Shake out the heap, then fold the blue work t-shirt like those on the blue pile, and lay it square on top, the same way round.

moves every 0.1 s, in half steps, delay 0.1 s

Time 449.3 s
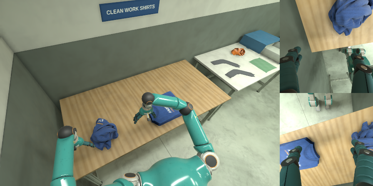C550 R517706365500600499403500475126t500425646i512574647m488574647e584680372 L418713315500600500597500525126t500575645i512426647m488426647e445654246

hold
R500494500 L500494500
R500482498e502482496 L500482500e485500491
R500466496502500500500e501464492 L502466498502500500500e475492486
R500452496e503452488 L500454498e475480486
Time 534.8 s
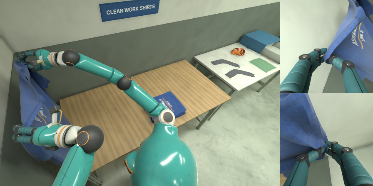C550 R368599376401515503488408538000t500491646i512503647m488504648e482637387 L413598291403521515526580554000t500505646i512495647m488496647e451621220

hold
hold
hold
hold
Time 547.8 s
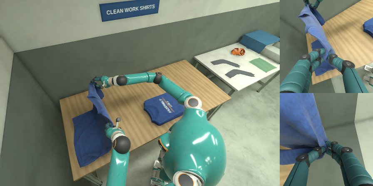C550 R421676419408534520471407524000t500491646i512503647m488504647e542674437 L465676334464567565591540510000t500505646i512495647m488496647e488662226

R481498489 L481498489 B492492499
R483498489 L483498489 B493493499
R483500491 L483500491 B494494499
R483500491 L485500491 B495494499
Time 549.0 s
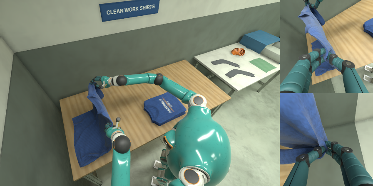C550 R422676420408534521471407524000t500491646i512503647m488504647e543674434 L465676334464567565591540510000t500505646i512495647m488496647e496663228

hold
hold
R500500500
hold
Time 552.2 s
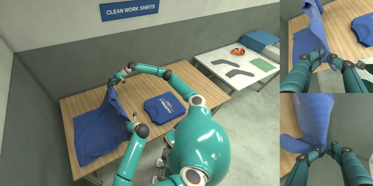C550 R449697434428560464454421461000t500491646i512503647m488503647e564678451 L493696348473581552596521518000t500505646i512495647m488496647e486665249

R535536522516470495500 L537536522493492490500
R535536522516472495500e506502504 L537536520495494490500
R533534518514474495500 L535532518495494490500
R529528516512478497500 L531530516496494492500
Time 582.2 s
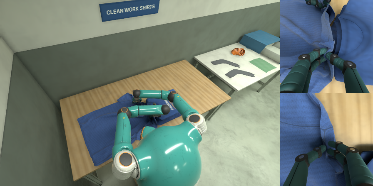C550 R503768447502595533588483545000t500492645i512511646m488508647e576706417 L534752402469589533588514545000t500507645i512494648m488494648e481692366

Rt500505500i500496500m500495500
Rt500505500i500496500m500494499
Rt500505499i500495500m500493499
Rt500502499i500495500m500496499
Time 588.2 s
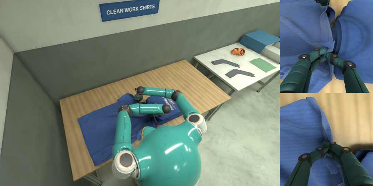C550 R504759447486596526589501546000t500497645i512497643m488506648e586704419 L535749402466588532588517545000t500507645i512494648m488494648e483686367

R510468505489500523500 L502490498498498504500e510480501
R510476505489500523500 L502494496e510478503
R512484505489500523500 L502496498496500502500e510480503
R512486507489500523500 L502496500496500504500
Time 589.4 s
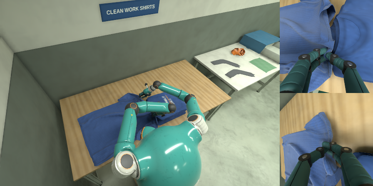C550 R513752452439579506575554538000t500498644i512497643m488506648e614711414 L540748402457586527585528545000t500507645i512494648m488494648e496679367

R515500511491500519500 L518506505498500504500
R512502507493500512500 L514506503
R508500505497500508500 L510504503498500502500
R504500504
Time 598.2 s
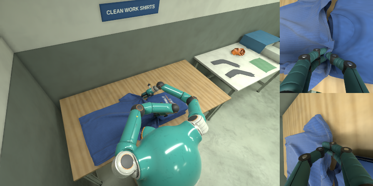C550 R518758455439579506574555539000t500498644i512497643m488506648e617713412 L546752403455586526585531544000t500507645i512494648m488494648e504682366

R506518508505500490500 L506512502
R506516506505500492500 L506512502
R506516504504500494500t500523486i500489494m500475487 L504510502
R506514502502500494500t500525483i500487492m500473485 L504510502
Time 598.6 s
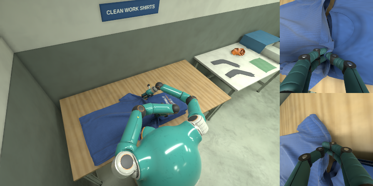C550 R519760457444582510578548541000t500498644i512497643m488506648e615713412 L547754404455585526584531544000t500506645i512494647m488494648e506683365

R504510502
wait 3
Rt500521486i500490494m500477487 Lt500476485i500521488m500522488
Rt500505495i500504500m500493494 Lt500492494i500506495m500507495
Rt500485500i500520503m500511498 Lt500510499i500489498m500490498
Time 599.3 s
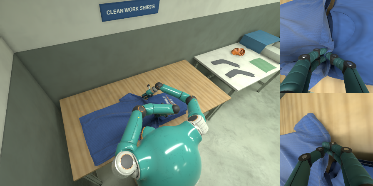C550 R519761457446583510578547541000t500498644i512497643m488506648e615713413 L547755404455585526584531544000t500507645i512494647m488494648e506684365

Rt500478502m500517499 Lt500517501i500484500m500484499
Rt500476503i500519504m500518499 Lt500519501i500482500m500482499
Rt500486501i500513502m500518500 Lt500518502i500489501m500488500
Rt500496500i500508501m500514500 Lt500516502i500496500m500496500
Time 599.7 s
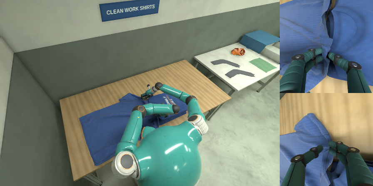C550 R519761457446583510578546541023t500477646i512516646m488517646e615713413 L547755404455585526584531544022t500518644i512478646m488479646e506684365

Rm500512500 Lt500514502
Rm500510500 Lt500512502
Rt500501500m500507501
Lt500509502
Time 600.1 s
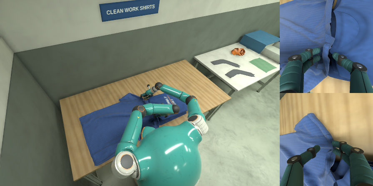C550 R519761457446583510579546541032t500475645i512522647m488527645e615713413 L547754404455586526585531544032t500526644i512476646m488477646e506684365

Rm500503501 Lt500508503
Lt500507503
Rm500500501 Lt500506503
Rm500499501
Rm500498501 Lt500505502
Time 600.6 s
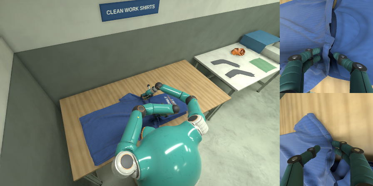C550 R519761457446583510579546541032t500476645i512522647m488528647e615713413 L547754404456586526585530544033t500527646i512476646m488477646e506684365

Rm500497501 Lt500505502
R500502500m500497500 Lt500504502
Lt500504502
Rm500498500 Lt500504502
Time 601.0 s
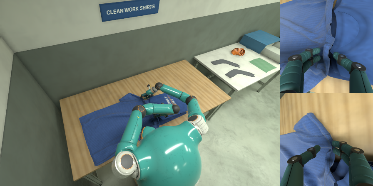C550 R519762457445583510578547541031t500476645i512522647m488524647e615713412 L547754404456586527585530544032t500526646i512476646m488477646e506683365

R502494500t500492500i500509500m500508500 L500500500t500514501i500491500m500491500
R504484502t500490500i500511500m500511499 L502494498t500517500m500490500
R508470503i500509500m500509499 L506482498t500518500i500492500
R512456503t500496500 L508470496498500502500t500514499
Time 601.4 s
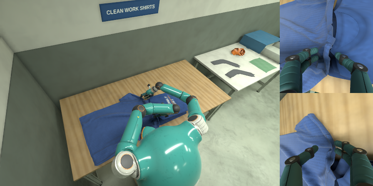C550 R520758457445583510578547541048t500467646i512531647m488532647e616711413 L548752403456586526585530544053t500539646i512469647m488468646e506682365

R510450501502500500500m500501500e515470509 L504460494500498502500t500501499
R506450500506498498500 L500458494502498498500t500493499
R502454500510496493500 L492458497504498494500t500491500e480456505
R498454502515494491500 L484458497505498492500e470448506
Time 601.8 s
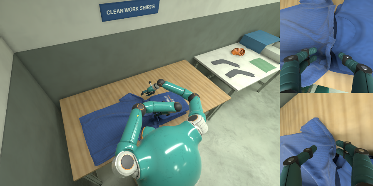C550 R522747458447584513579543544050t500466646i512533647m488534647e618705415 L548743402457586527585528545053t500537646i512467647m488467646e504676366

R496458500517492489500 L476460494507496492500t500497500
R496460500515492487500 L467464490507496490500
R494458502515492487500 L457464491507496490500
R492464501515490487500 L449466489505496490500
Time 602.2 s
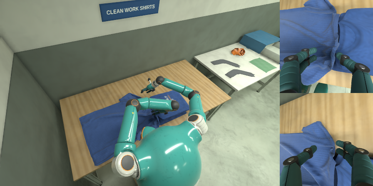C550 R521738458454586520579530553050t500466646i512533647m488534647e616699417 L541735401463587532585519549050t500535646i512467647m488467646e492668368

R490468501517490489500 L441468488505496492500
R486470503517492489500 L433470484505496492500
R482472501517492487500 L423472483507496490500
R480478501517492487500 L415474483507496490500
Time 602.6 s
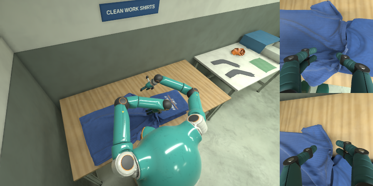C550 R518731459460587529577515562050t500466646i512533647m488534647e612695420 L527728398468588536585510552050t500534646i512467647m488467646e473663366

R480484501515492489500 L413478483505498492500
R478488501513494491500 L419484483505498492500
R480492501512494493500 L431488486504498494500
R486496501508496494500 L445492489502498496500
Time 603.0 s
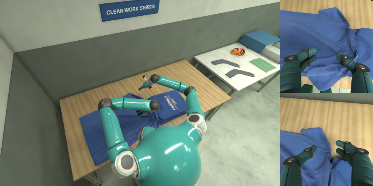C550 R514728459464586536574503567050t500466646i512533647m488534647e606692421 L509724394474588539585502553050t500534646i512467647m488467646e453661359

R492500501504498496500 L468496494
L486500497500498500500
hold
R500500500
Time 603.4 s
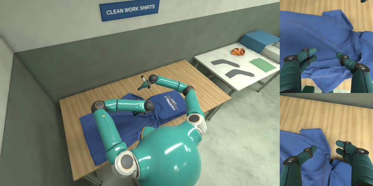C550 R513728459466586537574501567050t500466646i512533647m488534647e604692422 L505723393474588539584501554050t500534646i512467647m488467646e448661356

hold
Rt500505500i500495500m500495500 L492500501t500495500i500505500m500504500
R496502500 L480500499
R494502500500498500500t500501500i500499500m500499500 L462502496i500504500m500504500
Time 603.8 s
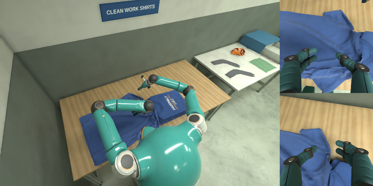C550 R513728459466586537574501567044t500469646i512530647m488531647e604692422 L503723393474588539584501554045t500531646i512470647m488469646e446661355

R492502502t500507498i500494499m500495499 L444502496500498498500t500493498i500505499m500505499
R490504503t500501500i500499500m500498500 L426502497500496498500t500499500i500501500m500502500
R488506503502498500500 L416504495
R486508505 L409506494498496500500
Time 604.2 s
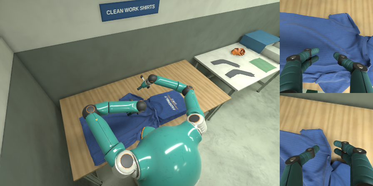C550 R510729460465586537573500569039t500472645i512527647m488528646e602693422 L488724392474588539583500555039t500528645i512473646m488472646e434662346

R486508505500498500500 L408508496
R486510505500496500500 L410508498500496500500
R486512505 L410510498
R486512507500498500500 L410510498498496500500
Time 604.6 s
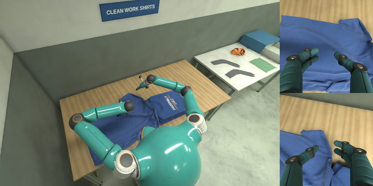C550 R507731461464586536571500570039t500471646i512528647m488528647e600694422 L468726391473589537582500558040t500529646i512473646m488472646e421663331

R486512507500498500500 L410512498e464498436
R486514507 L412512500500496500500
R484516507502498500500 L412514500500496498500
R484514507502496502500 L414516501500496498500
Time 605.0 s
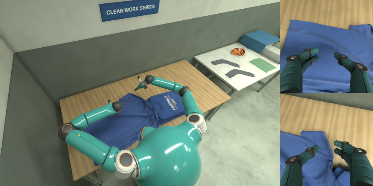C550 R504734463464586536570500571039t500471646i512528647m488528647e597695422 L448729391473589536580500560040t500529646i512473646m488472646e414664317

R484516507 L414516501500496500500
R484518507500498500500e486500499 L416516501
R485518509500498500500 L416518501498498500500
R485516509500498500500 L416518501498496500500
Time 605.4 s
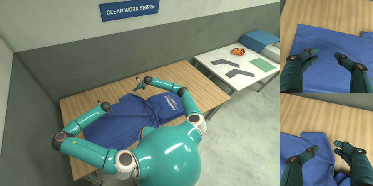C550 R501737464463586536569500573039t500471646i512528647m488528647e594696422 L429732392473590535579500562040t500529646i512473646m488472646e410665308

R485520509500498500500 L416520503500496500500
R483518509500496500500 L416520505500498498500
R485518509500496502500 L416522503
R483520509500496502500 L418526505500500496500
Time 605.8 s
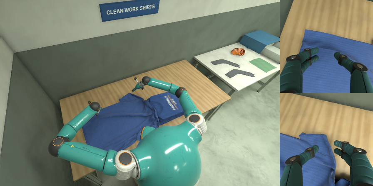C550 R497742466461586534567500574039t500471646i512528647m488528647e590698421 L411737392473590533578500563040t500529646i512473646m488472646e409668303

R483524511498496502500 L418532505500502494500e498510494
R481526511498494502500 L418536507500502494500
R481530511 L420540509500502496500
R481530513498496502500 L422544509500502496500
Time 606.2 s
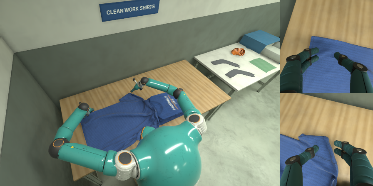C550 R493747469459586532564502576039t500471646i512528647m488528647e586700420 L393745394478592533578496562040t500529646i512473646m488472646e408671303

R481532513498496502500 L420546509498502496500
R483530513498496502500 L425544511500502496500
R485530511498496502500 L437542510500502496500
R487524509500496502500 L448536505
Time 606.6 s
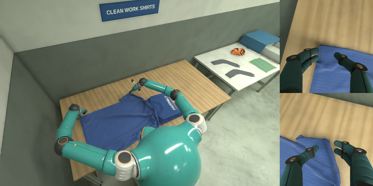C550 R489754471457586529562504579039t500471646i512528647m488528647e580703419 L378754396482593533579494561040t500529646i512473646m488472646e410680309

R490516507 L462524504500500498500
R494510504 L476514504
hold
hold
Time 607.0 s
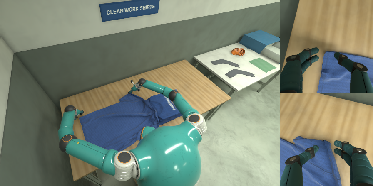C550 R488757472457585529561504579039t500471646i512528647m488528647e578704418 L372758397483593533579493561040t500529646i512473646m488472646e411683313

hold
hold
R500504500 L502504502498500502500
R500506500 L506506502
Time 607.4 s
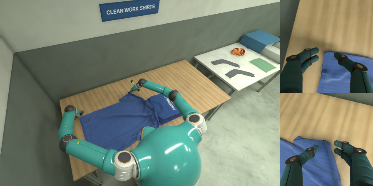C550 R488757472457585529561504579039t500471646i512528647m488528647e578704418 L372758397483593532579494561040t500529646i512473646m488472646e411683313

R500512500500500498500 L512510501498502504500
R500514502502500496500 L514514501498502506500
R500518502502500494500 L514516503497502508500
R500518502504500494500 L514518503495502508500
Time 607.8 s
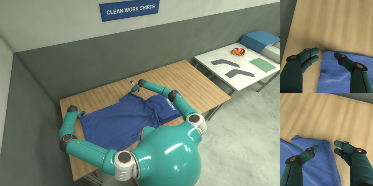C550 R488760472459586530561502579039t500471646i512528647m488528647e577705418 L375761397479593531580498560040t500529646i512473646m488472646e411684313

R500520502504500494500 L512520503495502508500
R500522500502500496500 L510522503497504508500
R498522500502500496500 L506522502497502508500
R500524500502500496500 L504522500496502506500
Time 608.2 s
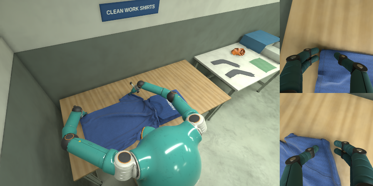C550 R488765473462587531561498579039t500471646i512528647m488528647e574706417 L377766398474592528581506558040t500529646i512473646m488472646e412685315

R500520500 L502520500
R502518500 L500518500
R500514500 L500514500
R498512500 L500514498
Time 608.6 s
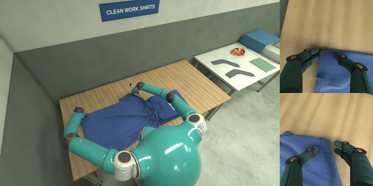C550 R488768473463587532561497579039t500471646i512528647m488528647e573708416 L377768398473592528581507558039t500529645i512473646m488472646e413686316

L500516498
Lm500500501
hold
hold
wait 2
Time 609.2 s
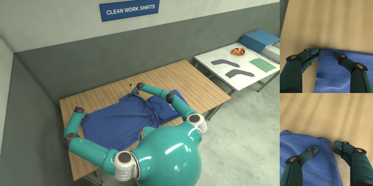C550 R488770472463587531561497579039t500471646i512528647m488528647e573708415 L377768398472592528581507558039t500528645i512473646m488472646e413687316

R496496504
Lt500502501m500501502
hold
hold
R498500502t500502500i500498500m500498500 L500510498t500499500i500501500m500502501
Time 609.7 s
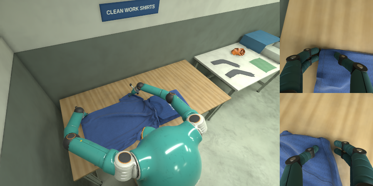C550 R488769473463587531561497579039t500471646i512528647m488528647e572708415 L377768398472592528581507558039t500529646i512473646m488472647e413686316

Rt500505500i500495500m500495500 L500506498t500495500i500505500m500505500
R498500502t500505500i500495500 Lm500506500
Rt500505500i500495500m500495500 Lt500495500i500505500
Rt500505500i500495500m500495500 Lt500495500i500505500m500506500
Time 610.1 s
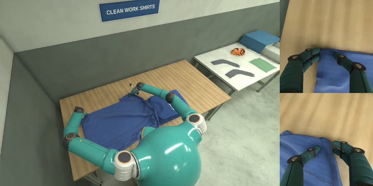C550 R488769473463587532561497579030t500476646i512523647m488523647e572708415 L377768398472592527581508558032t500525646i512477646m488474647e413686316

Rt500505500i500495500m500495500 Lt500495500i500505500m500506500
Rt500505500i500495500m500495500 Lt500495500i500505500m500506499
Rt500505500i500495500m500495500 Lt500494500i500505500m500507499
Rt500505500i500495500m500495500 Lt500494500i500505500
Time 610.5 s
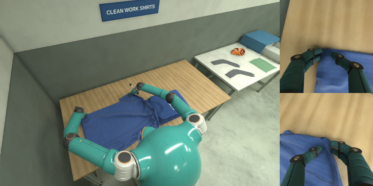C550 R488769473463587532561497579019t500482646i512517647m488518647e572708415 L377768398472592527581508557023t500520646i512483646m488477647e413686316

Rt500505500i500495500m500495500 Lt500494500i500505500
R500502500t500505500i500495500m500495500 Lt500494500i500505500m500505500
Rt500505500i500494500m500495500 Lt500494500i500505500m500505500
Rt500505500i500494500m500495500 Lt500494499i500505500m500505500
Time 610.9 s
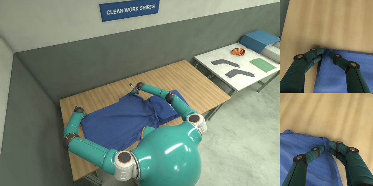C550 R488769473463587532561497579007t500487646i512512647m488512647e572708415 L377768398472592528581507557013t500513646i512488647m488479647e413686316

Rt500505500i500494500m500495500 Lt500493499i500505500m500506500
Rt500505500i500494500m500495500 Lt500494500i500505500
Rt500505500i500494500m500495500 Lt500494500i500506500m500506500
Rt500506500i500494500m500494500 Lt500495500i500506500m500507499
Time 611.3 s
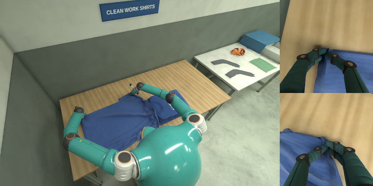C550 R488769473463587532561497579000t500492646i512506648m488508647e572708415 L376768398472592527581508558003t500507646i512493647m488481647e413686316

Rt500507499i500494499m500493499 Lt500494499i500506499m500507499
Rt500504498i500496498m500495498 Li500505499m500507499
Rt500513494i500488495m500490496 Lm500507499
Rt500518490i500484492m500485493
Rt500518491i500484493
Lm500506499
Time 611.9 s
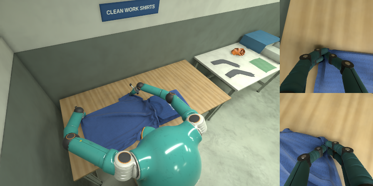C550 R488769473463587532561497579000t500493646i512504648m488506648e572708415 L376768398472592527581508558000t500504646i512496648m488487647e413686316

Lm500506500
R500502502i500485493
Ri500486493m500487494 Lm500506500
Lm500507499
Lm500507499
Lm500508499
hold
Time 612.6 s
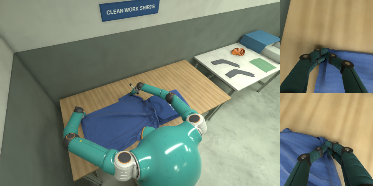C550 R488769473463587532561497579000t500493646i512504648m488506648e572708415 L376767398472592527581508558000t500504646i512496648m488491648e413686316

Lm500507499
R498500500 L504508502m500508499
R498496500 L504504502
R498492500 L502500500m500508499
R500486500 L500492500t500489494i500510495m500509495
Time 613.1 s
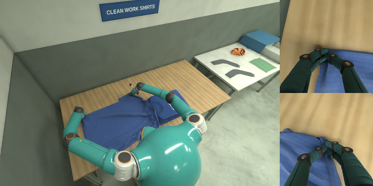C550 R488769473463587531561497579000t500493646i512504648m488506648e573708416 L377767398472592527581507557000t500504646i512496648m488495648e412686316

R500484498e504486506 L498486500t500479488i500518491m500516491
R500486498i500485493m500486493 L498484498t500475484i500522488m500518489
R498488496t500518491 L498486498t500482490i500517492m500512494
R498490496t500519491i500484493m500485493 L498488498t500488494i500511495m500508496
